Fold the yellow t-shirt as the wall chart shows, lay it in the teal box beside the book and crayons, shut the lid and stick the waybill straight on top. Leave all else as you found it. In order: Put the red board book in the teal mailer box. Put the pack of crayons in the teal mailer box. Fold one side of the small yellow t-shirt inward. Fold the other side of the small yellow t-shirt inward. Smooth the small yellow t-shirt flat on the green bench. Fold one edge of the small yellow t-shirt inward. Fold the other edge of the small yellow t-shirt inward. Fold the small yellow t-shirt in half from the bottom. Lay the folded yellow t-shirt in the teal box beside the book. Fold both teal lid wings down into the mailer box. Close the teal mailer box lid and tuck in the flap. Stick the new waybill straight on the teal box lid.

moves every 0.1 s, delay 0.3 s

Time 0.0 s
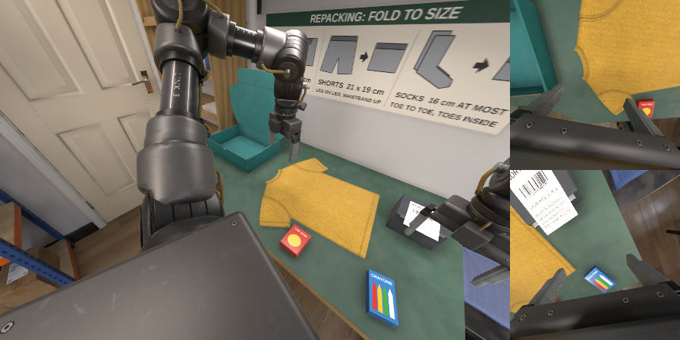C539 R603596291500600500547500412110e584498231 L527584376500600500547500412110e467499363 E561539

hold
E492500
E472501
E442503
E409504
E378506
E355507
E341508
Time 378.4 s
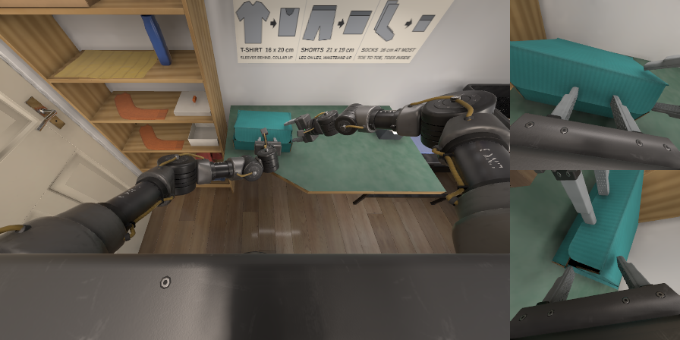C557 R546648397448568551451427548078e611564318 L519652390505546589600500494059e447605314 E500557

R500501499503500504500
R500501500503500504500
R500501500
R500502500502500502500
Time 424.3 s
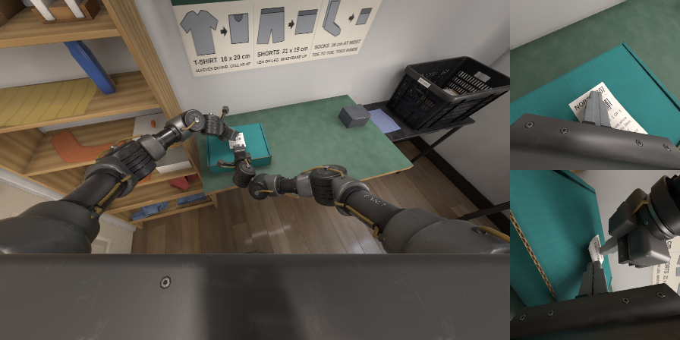C557 R484655383484532593494405532010e558612307 L482658403538576552581500441000e416597318 E500557

hold
hold
R500500498
R501500496
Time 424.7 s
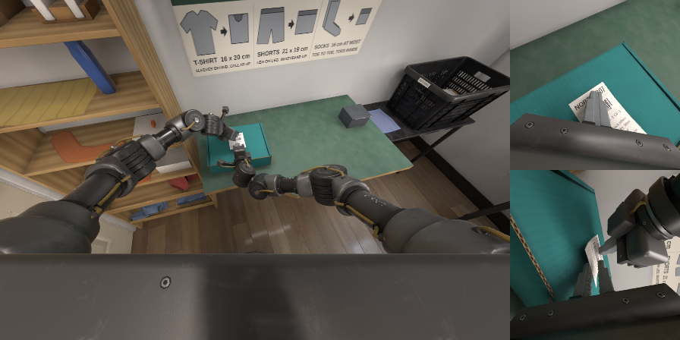C557 R484655382484532593495405532012e558612307 L482658403538576553581500441000e416597318 E500557

R501500494
R501500493
R502500493
R502500493
R504499492
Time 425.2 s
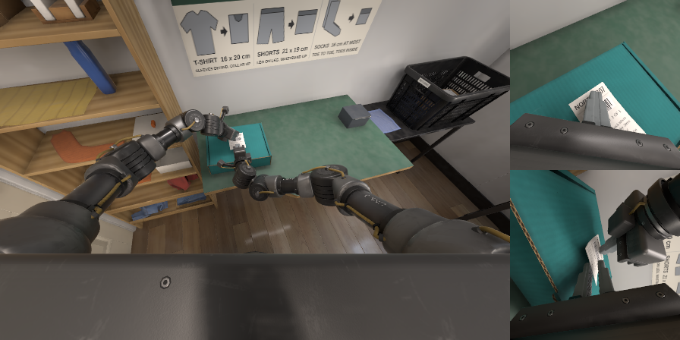C557 R484655381483533593495405532012e558612307 L482658403538576553581500441000e416597318 E500557

R505498491499500500500
R508498491
R510497492498500499500
R512497493498500499500
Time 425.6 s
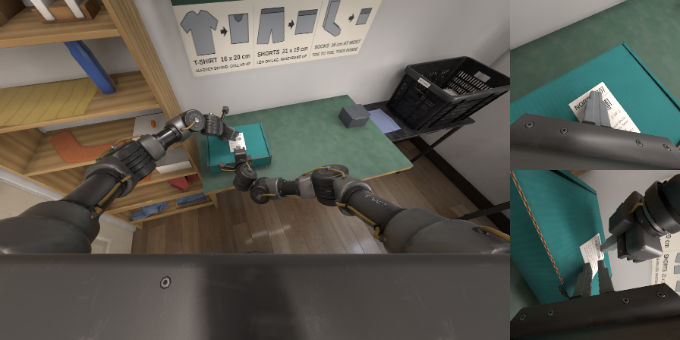C557 R485655378483533593494405532012e560612307 L482658403538576553581500441000e416597318 E500557

R514497495498500499500
R517499497498499500500
R522499500497498500500
R527499503497497499500
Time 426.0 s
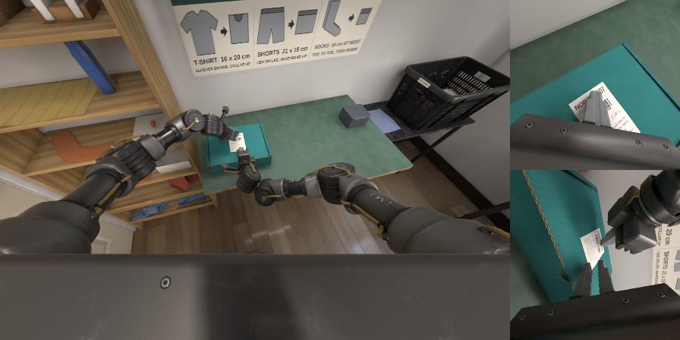C557 R489654375484535592494406535012e564611308 L482658403538576553581500441000e416597318 E500557

R531499505497496499500e539492502
R531500505497496500500
R528500505498497500500
R522502504499497500500
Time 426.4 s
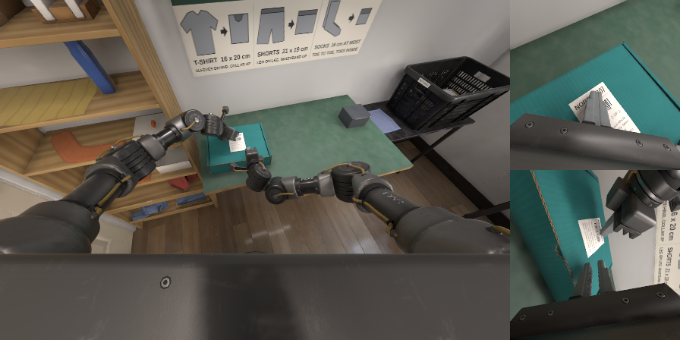C557 R499654375481539590491408538012e578610308 L482658403538576552581500441000e416597318 E500557

R516503504
R513506504500498500500
R509507503
R505506502
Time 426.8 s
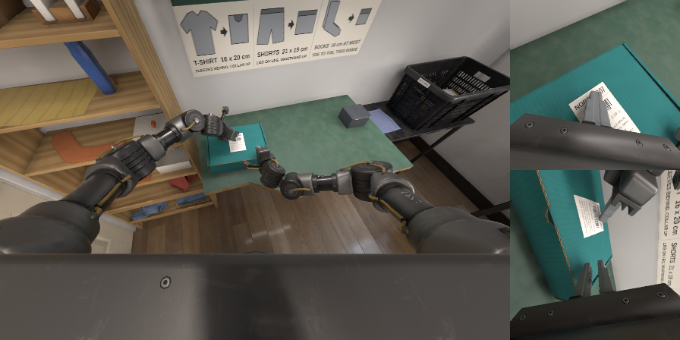C557 R508654376478541589490409539012e587608308 L482658403538576553581500441000e416597318 E500557

R501504501
R500504500
R500503500
hold
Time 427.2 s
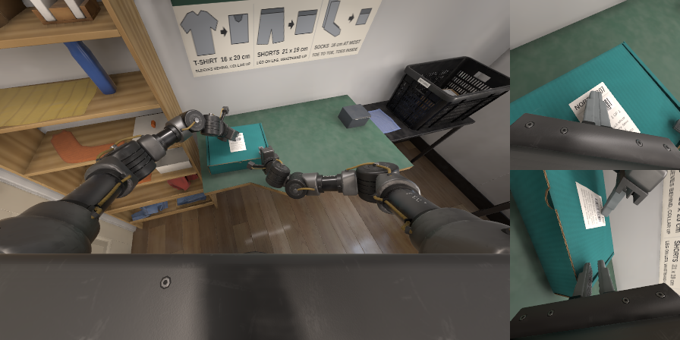C557 R511656377476541588490409539012e591608306 L482658403538576552581500441000e416597318 E500557

R500502500
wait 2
R500503500 L501501497
L501501494
L502501491
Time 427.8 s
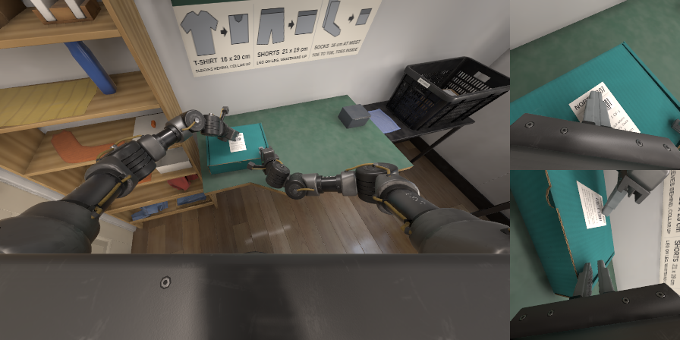C557 R511657377476540588490408539012e590609306 L482658403538576553581500441000e416597318 E500557

R500503500 L502501490
L503501488
L503501487
L503501485
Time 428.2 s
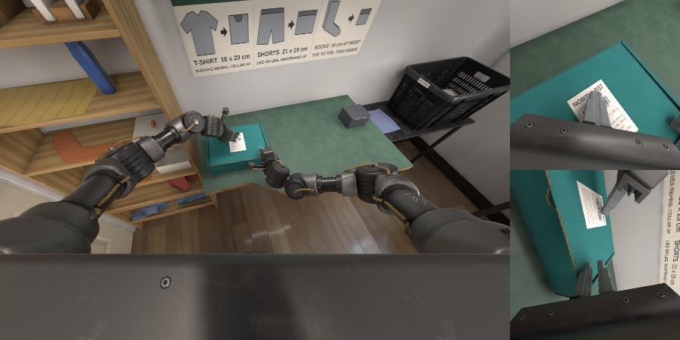C557 R511657377476540589490408539012e590609306 L482658401537576553581501442000e415598317 E500557

L503501485
L503501484
L503501484
L503501485
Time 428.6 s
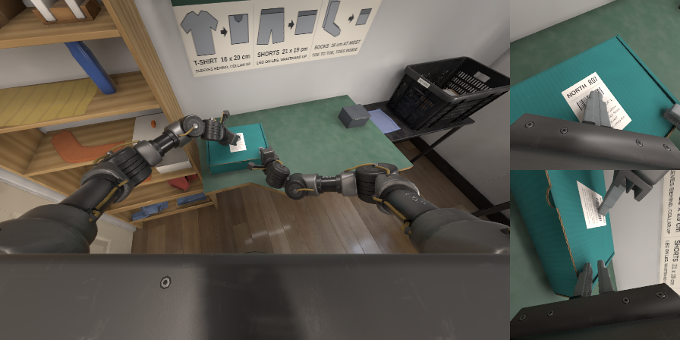C557 R511657377476540589490408539012e590609306 L483658396537576553581501442000e412600315 E500557

L503501485
L503501485
L503501486
L503501487
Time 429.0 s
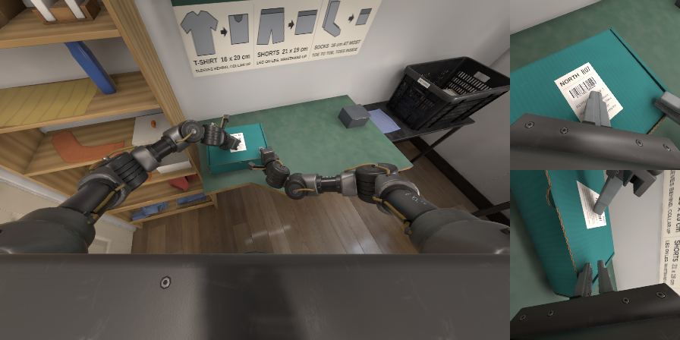C557 R511657377476540589490408539012e590609306 L484658390537576553581501441000e409602313 E500557

L503501489
L502501491
L501501493e496499499
L501501495
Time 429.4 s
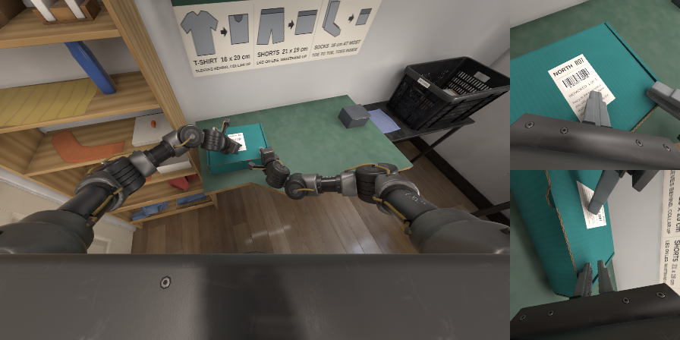C557 R511657377476540589490408539012e590609306 L485658385538576553581501441000e407604310 E500557

hold
hold
hold
L500499501499496499510
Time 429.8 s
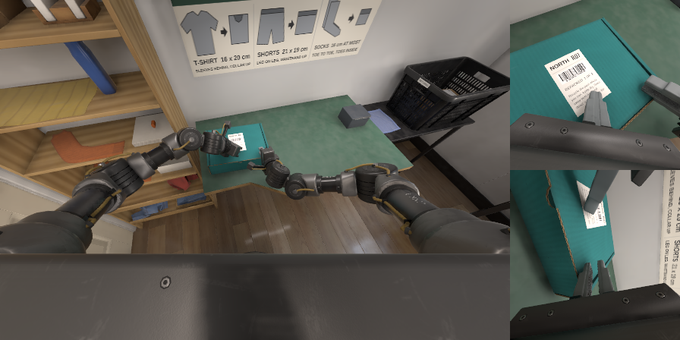C557 R511657377476540589490408539012e590609306 L485658382537576553581501441000e406605309 E500557

L500497502499491499518
L499495503500487500500
L499496502500487500516
L499499502500486500500
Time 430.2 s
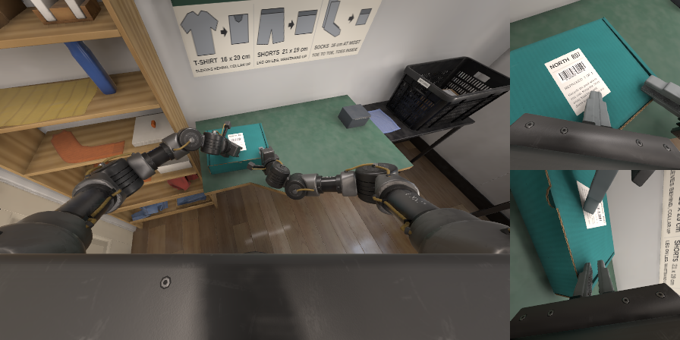C557 R511657377476540589490408539011e590609306 L485658381536576553583500444001e406605309 E500557

L499500502500485500506
L499500502500484500500
L499500502500485500507
L499501501500487500500
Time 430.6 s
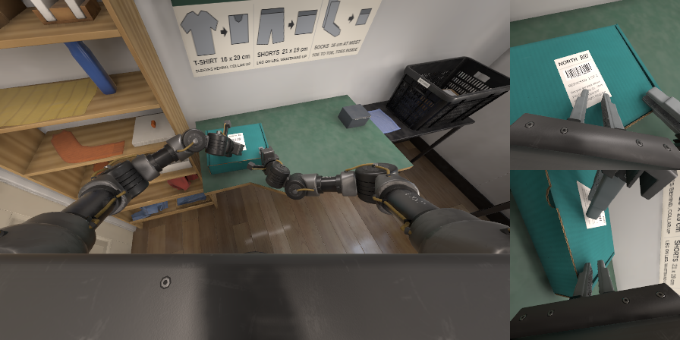C557 R511657377476540589490408539012e590609306 L485657382526576559591500460030e409607309 E500557

L500501501500490500500
L499502501500494500500
L499503502500497500500
L500504501500498501500
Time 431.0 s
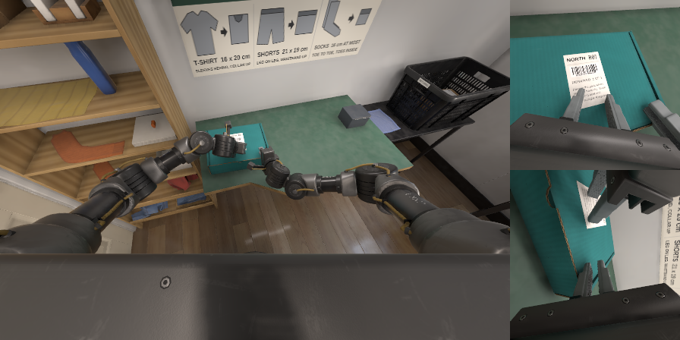C557 R511657377476540589490408539012e590609306 L485657383514576563598499479038e414610308 E500557

L500505502
L500503504
L498502507
L498501510
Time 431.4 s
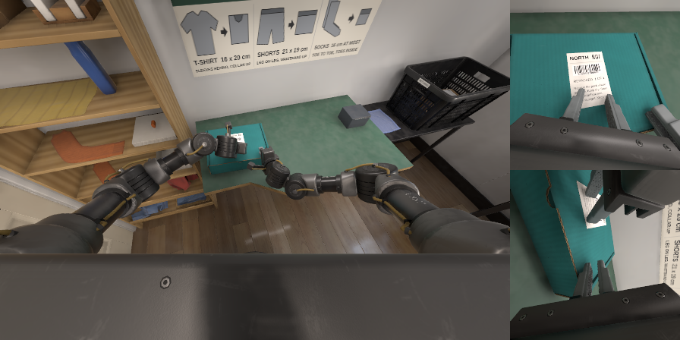C557 R511657377476540589490408539012e590609306 L485658383512576563598500482038e415610308 E500557

L497501512e501493506
L497501514e501492507
L497501516
L497501517
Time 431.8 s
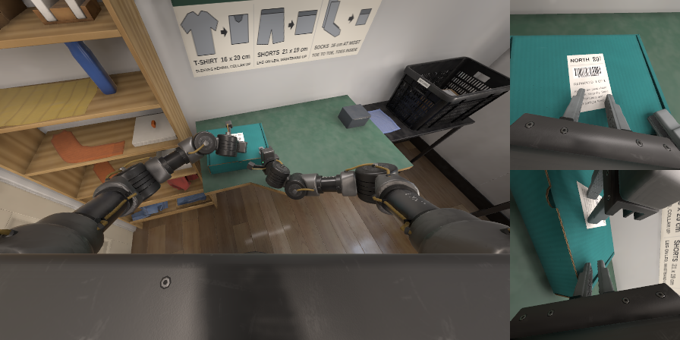C557 R511657378476540589490408539011e590609306 L484658385511576564598500483038e416610309 E500557

L497501517
L497501518
L496501519
L496501518
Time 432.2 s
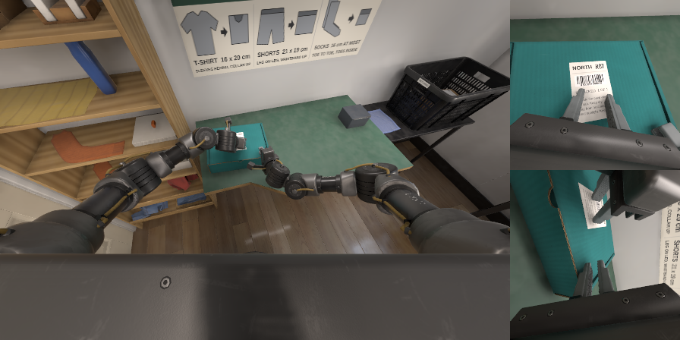C557 R511657378476540589490408538011e590609306 L483658392511576563598500483037e418606312 E500557

L496501518
L497501518
L497501517
L498501514
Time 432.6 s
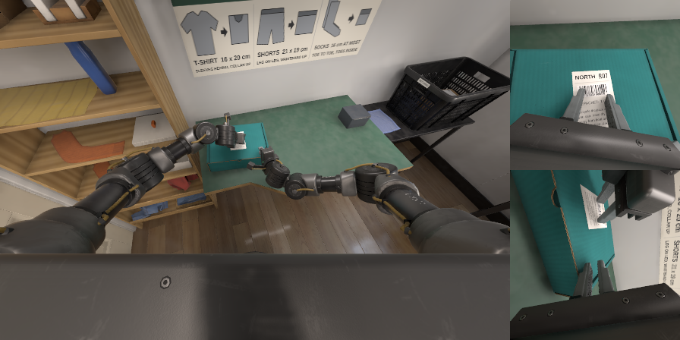C557 R511657378476540589490408538011e590609306 L482658398511577563598500482038e420604314 E500557

L498501514
L498501512
L498501510
L500501506
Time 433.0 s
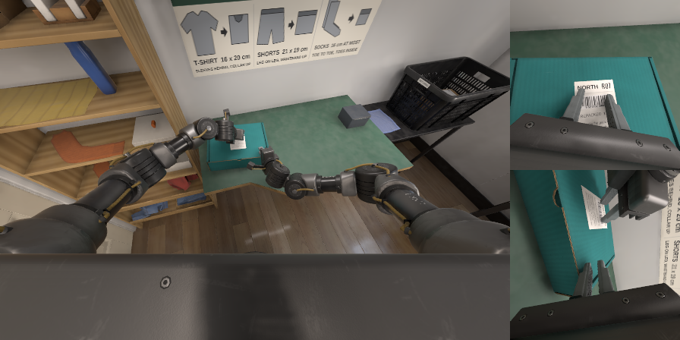C557 R511657378476540589490408538011e590609306 L481658403511577563598500482037e422602316 E500557

hold
hold
hold
L502499501500497499500
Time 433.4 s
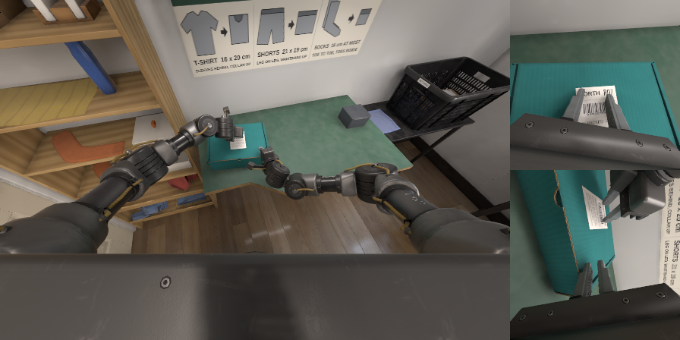C557 R511657378476540589490408538011e590609306 L480658406511576563598500483038e424601317 E500557

L503496502500494499500
L504495503500493500500
L504496503500493500500
L503499504500493500500
L502500506500493500500
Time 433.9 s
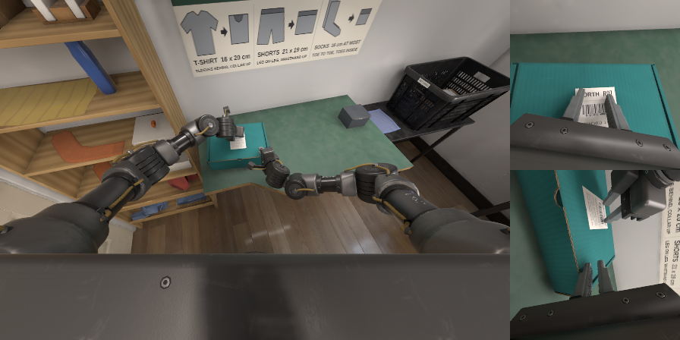C557 R511657377476540589490408539011e590609306 L481657406509576564599499487038e426601317 E500557

L500501507500494500500
L500501506500496500500
L500502504
L500502502
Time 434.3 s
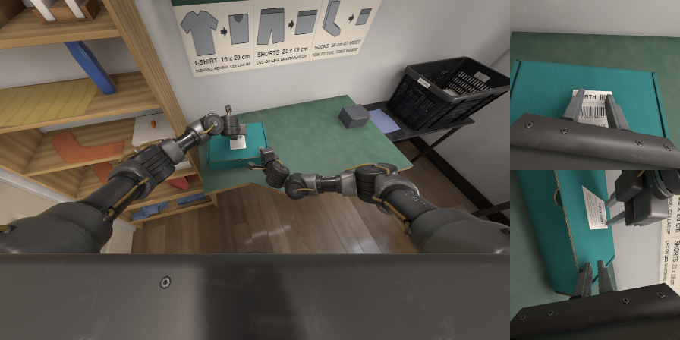C557 R511657377476540589490408539011e590609306 L482657408503576564600500495038e430600318 E500557

L500503501
L500504500
hold
hold
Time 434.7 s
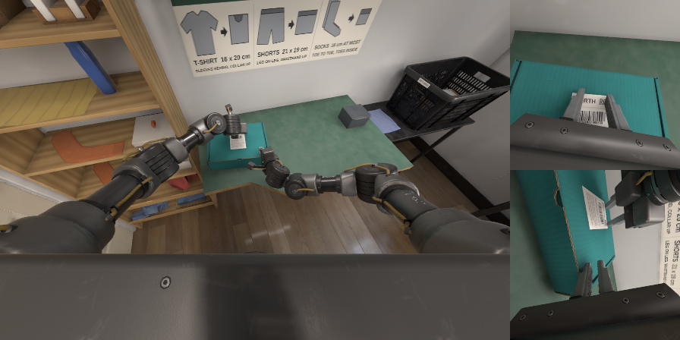C557 R511657377476540589490408539011e590609306 L482657410501576564600499499038e432600319 E500557

L500497499500500500504e498496503
R501502499499500499503 L500492499500500500507e496496503
R501497498 L499486498
R502491497499500499504 L498485496500500500511
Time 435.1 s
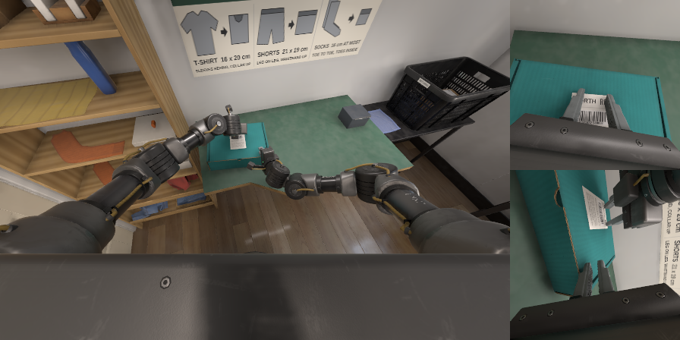C557 R511657377476540589490408539012e590609306 L482658410501576565600500499038e432600319 E500557

R503486495 L497483493
R505483495500500500511 L496483489500500500509
R507483493e512489503 L493481483500501500500
R510483492500499500511 L490480478500502500509
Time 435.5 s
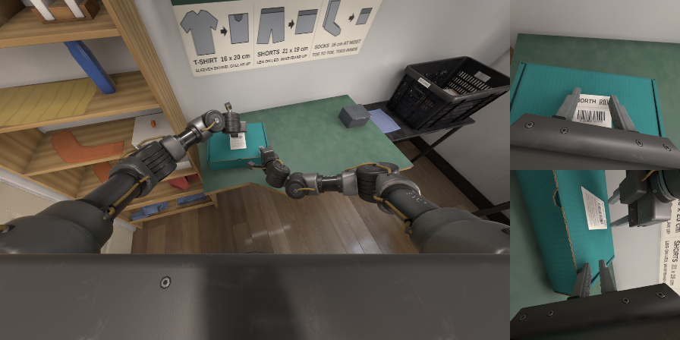C557 R511655377476541588489409539016e591608306 L481653409501576565600500499054e430599319 E500557

R514482489500498500500 L488478474501504500500
R519482487500497500511 L486478470501504500509
R523481486500496500500 L485478467501504500500
R524481487500495500511 L486479466501504500509e488516485
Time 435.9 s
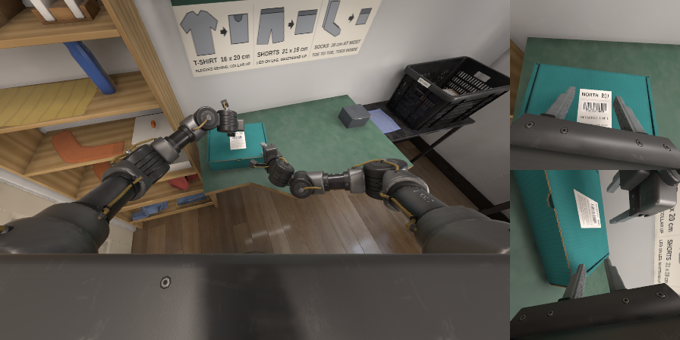C557 R513649374476541588489409539038e595605307 L479647403502576565600500498072e424601317 E500557

R524482487500496500500 L485480467501504500500
R522484489500496500510 L487481471502504500504e497508492
R519487491 L490484476501503500500e481483508
R515489494500498500500 L491488480501502500500e468461518
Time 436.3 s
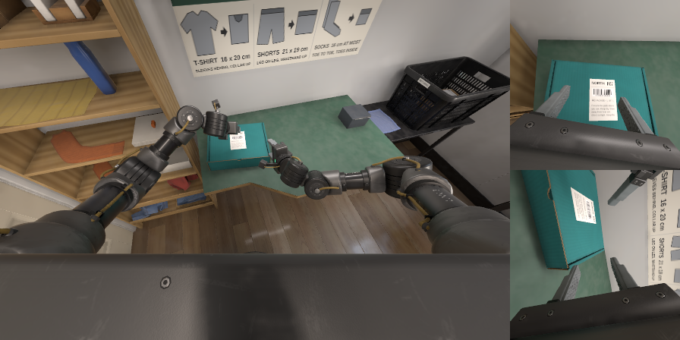C557 R522641369471541587487409539060e610598304 L473637389506575566600500491090e416608310 E500557

R512491495500498500510 L490491483500501500504e465453520
R514490495500498500500 L489493480499502500500e468455515
R517488494500497500510 L489489476500503500504e469453512
R519487494 L488488472500503500500e470453509
